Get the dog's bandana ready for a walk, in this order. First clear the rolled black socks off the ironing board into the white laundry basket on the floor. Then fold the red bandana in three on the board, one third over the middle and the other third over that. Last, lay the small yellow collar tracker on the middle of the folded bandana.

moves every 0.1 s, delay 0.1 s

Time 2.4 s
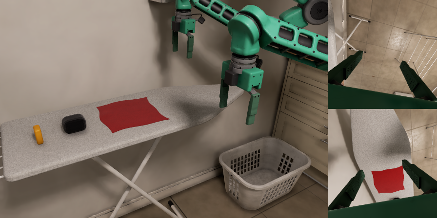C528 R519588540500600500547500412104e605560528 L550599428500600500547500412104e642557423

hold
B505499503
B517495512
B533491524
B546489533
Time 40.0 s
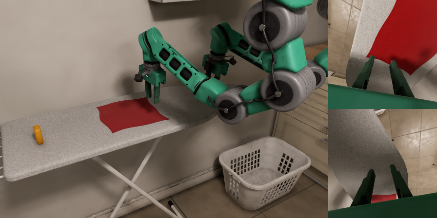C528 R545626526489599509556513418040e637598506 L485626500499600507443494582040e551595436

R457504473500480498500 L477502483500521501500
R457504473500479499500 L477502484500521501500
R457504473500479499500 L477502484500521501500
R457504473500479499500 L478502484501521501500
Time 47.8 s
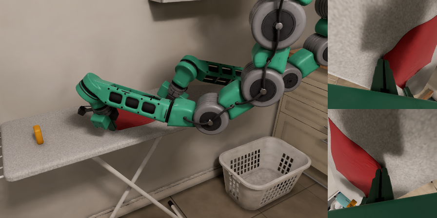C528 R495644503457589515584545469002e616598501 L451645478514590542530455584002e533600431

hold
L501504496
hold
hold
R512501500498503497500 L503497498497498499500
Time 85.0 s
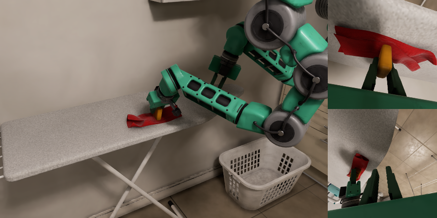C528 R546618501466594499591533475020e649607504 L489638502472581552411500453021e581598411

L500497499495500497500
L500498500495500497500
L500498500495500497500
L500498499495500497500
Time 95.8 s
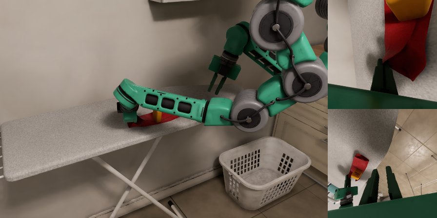C528 R546618501466594499591533475020e649607504 L464641499491573568509568427002e560595425

L502494486500493500500
L501495487501493500500
L500496490501493500500
L500498491501493500500
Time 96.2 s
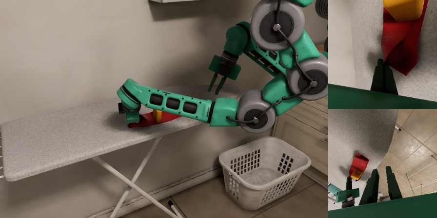C528 R546618501466594499591533475020e649607504 L464639494485573567516569429002e565594424

L500499491501493500500
L500500492501493501500
L500500492501493501500
L500501492501493500500
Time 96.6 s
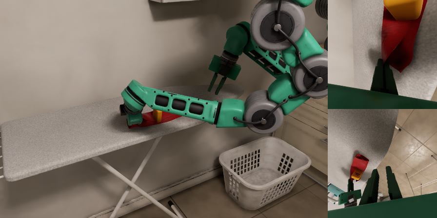C528 R546618501466594499591533475020e649607504 L464639490478572566522570432002e570594422

L499500493502493500500
L500502493501494500500
L500502494501494501500
L501503494501495501500
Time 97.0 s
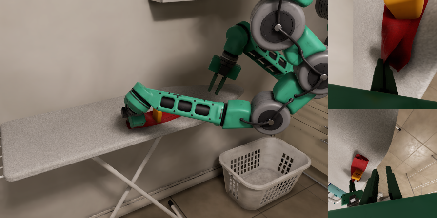C528 R546618501466594499591533475020e649607504 L464639488473571565527571435002e573594421

L500502494501495501500
L500503494501495500500
L500506495501496500500
L501507496501497500500
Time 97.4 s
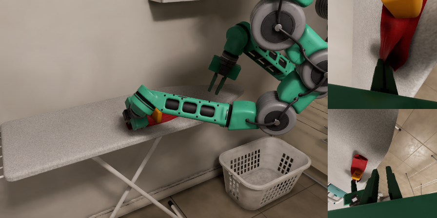C528 R546618501466594499591533475020e649607504 L464640485468570564531572438002e577594421

L501506498
hold
hold
hold
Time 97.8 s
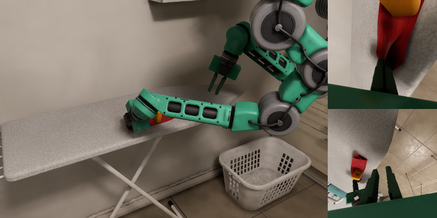C528 R546618501466594499591533475020e649607504 L465642485466569564532572439002e577594420

hold
L500500500500500500515
hold
hold
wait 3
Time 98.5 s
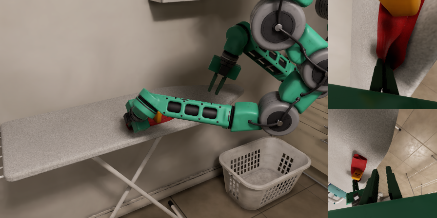C528 R546618501466594499591533475020e649607504 L465642485466569564532572439011e577594420

hold
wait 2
L499500499
hold
L498500498
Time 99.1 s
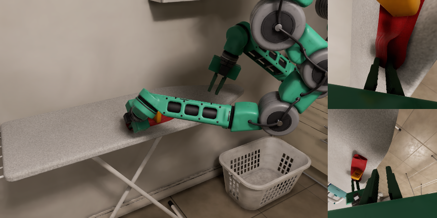C528 R546618501466594499591533475020e649607504 L464642484467569564532572439017e577594420

L495500495
L490499489
L487497484
L486495482499500500500
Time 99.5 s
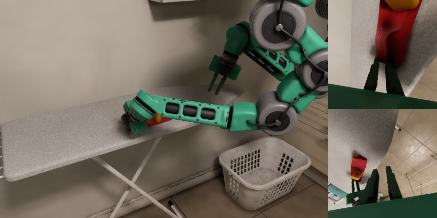C528 R546618501466594499591533475020e649607504 L462642482467569564532572439017e576594421

L489490483497500499500
L491481483494500497500
L495475486491500495500
L499472491488500493500
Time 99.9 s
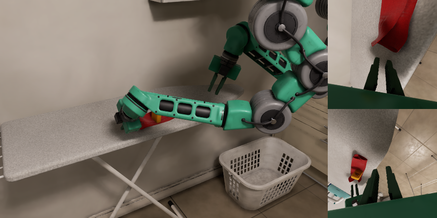C528 R546618501466594499591533475020e649607504 L458635475469574559534567434017e571593423

L504473499485500492500
L506474505483500491500
L507476507484500491500
L506479507486500492500
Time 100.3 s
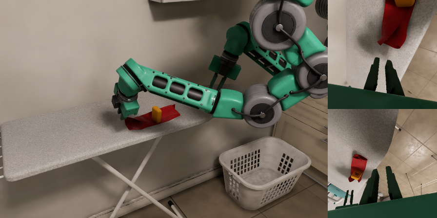C528 R546618501466594499591533475020e649607504 L460626475477588543541548422017e563588424

L505486504490500495500
hold
hold
L500500500
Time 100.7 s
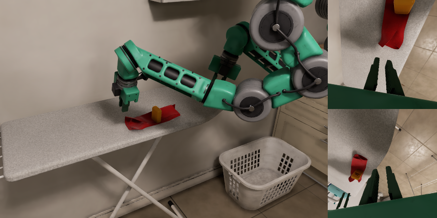C528 R546618501466594499591533475020e649607504 L461622476481592535543539418017e560586425

hold
hold
hold
L501505507496499497507e490501504
L501510515491498494500e481501510
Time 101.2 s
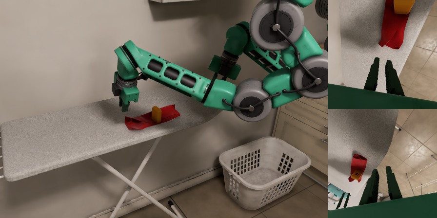C528 R546618501466594499591533475020e649607504 L461622477482593533543538418017e559586426

L500513523486497492500e472498516
L500514525484496491500e468493521
L501515526483496490500
L501515524484496490500
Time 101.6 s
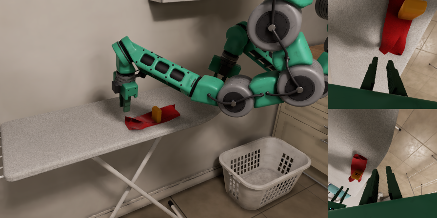C528 R546618501466594499591533475020e649607504 L461628486492599514550516415024e548584433

L502517518487497493500
L503519511491498495500
L505521500
L505519493
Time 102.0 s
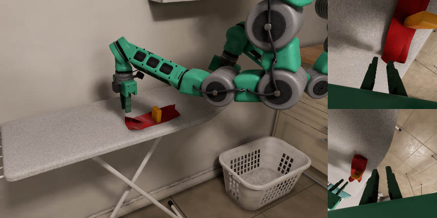C528 R546618501466594499591533475020e649607504 L462635491500600500553500415024e541582439

L506516487500500500500
L506512486
L506511487
L505511489
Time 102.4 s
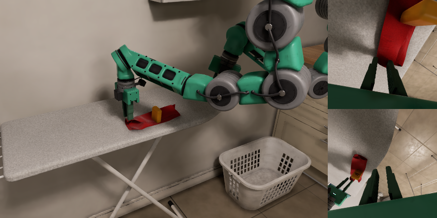C528 R546618501466594499591533475020e649607504 L464640486500600500553500415024e545584436

L504512493
L502511496
L501511498
L500510499
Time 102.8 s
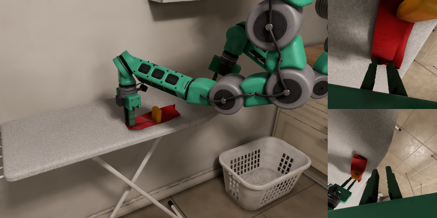C528 R546618501466594499591533475020e649607504 L466644484500600500553500415024e547586435

hold
L500503500
hold
hold
L502500497
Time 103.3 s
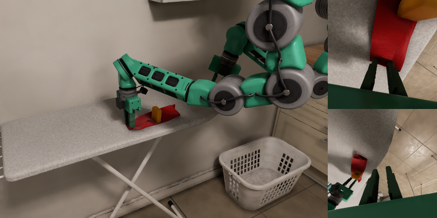C528 R546618501466594499591533475020e649607504 L465646484500600500553500415024e547586435

L503499494
L504499491
L504499491
hold
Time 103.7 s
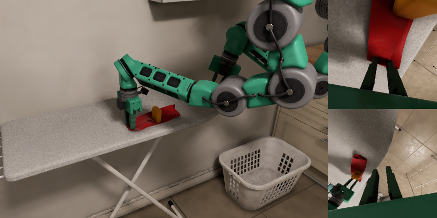C528 R546618501466594499591533475020e649607504 L467646481500600500553500415024e549587433

L501500498
hold
hold
L500493500
L501487500500500500540
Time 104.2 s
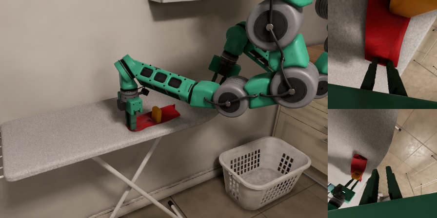C528 R546618501466594499591533475020e649607504 L467645480500600500553500415024e549587433

L502481501500500500540
L505480502500500500540
L513478505499500498540
L522481509499500496540e505496500
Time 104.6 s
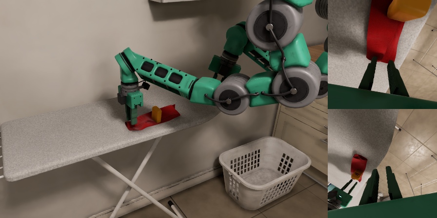C528 R546618501466594499591533475020e649607504 L469638481500600500553500415036e550584433

L531490513498500494536e505499501
L537501516497500492500e506500502
R500500500 L537507517497500492500e505498502
L533508516498499493500e505498501
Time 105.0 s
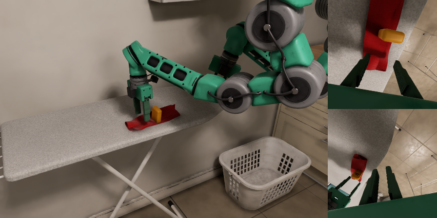C528 R546618501466594499591533475020e649607504 L482636487508600497553493416071e552584433

L526508513e506502500
L522507511e506506499
Re498502500 L519507510500500499500e507508498
L518506510
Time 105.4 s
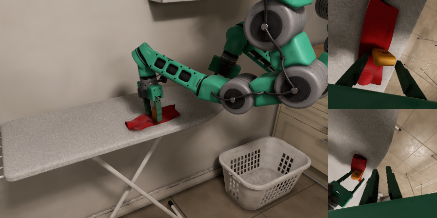C528 R546618501466594499591533475020e648607504 L491639491512599496553490416072e555585432

L511503507
hold
L500501500
L500500500500500500464
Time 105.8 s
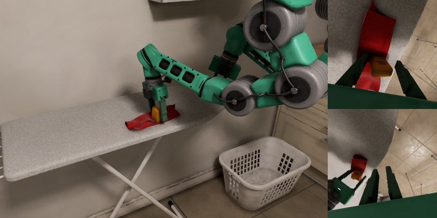C528 R546618501466594499591533475020e649607504 L494640493512599496553490416072e556586432

hold
hold
hold
hold
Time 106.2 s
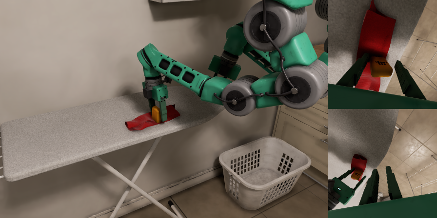C528 R546618501466594499591533475020e649607504 L494640493512599496553490416063e556586432

hold
hold
hold
hold
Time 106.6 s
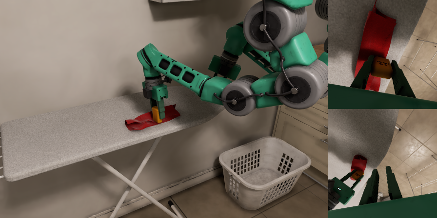C528 R546618501466594499591533475020e649607504 L494640493512599496553490416043e556586432

hold
hold
L500501500500500500490
L500499500
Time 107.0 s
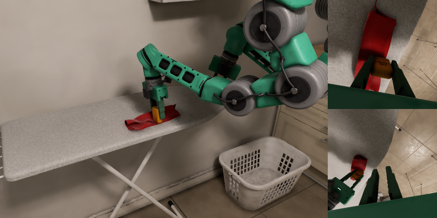C528 R546618501466594499591533475020e649607504 L494640493512599496553490416043e556586432

L500492500
L499484500
L496477500501500503500
Re500499500 L492474499502500506500e503500497
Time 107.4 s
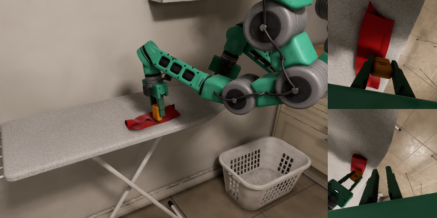C528 R546618501466594499591533475020e649607504 L493635493511599496553491416043e556584432

L489474498503501509500
L488477498503501509500
L491484499502500507500
hold
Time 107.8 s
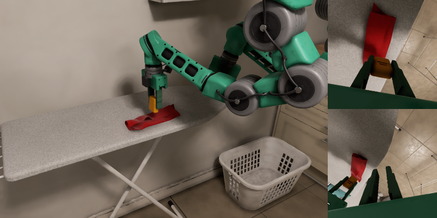C528 R546618501466594499591533475020e649607504 L489626492500600500553500415043e558585431

hold
hold
L500500500
R498501500500499500540e502493500 L497500499e500495500
R488503499501495498540e489493500 L485500492501500500500e496496501
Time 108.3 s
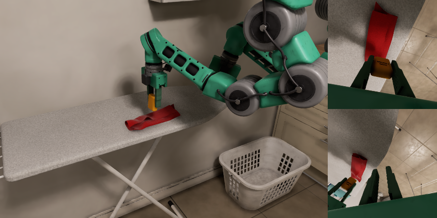C528 R545619501466594498591533475020e649607504 L489626492500600500554500416043e558585430

R475506498502491496540 L470499485502500501500e491499503
R461510496503486494540 L454499477503500502500e484504505
R455509495504483493540 L446496474503500503500e479504506
R453510495504482492540 L443497472503500503500
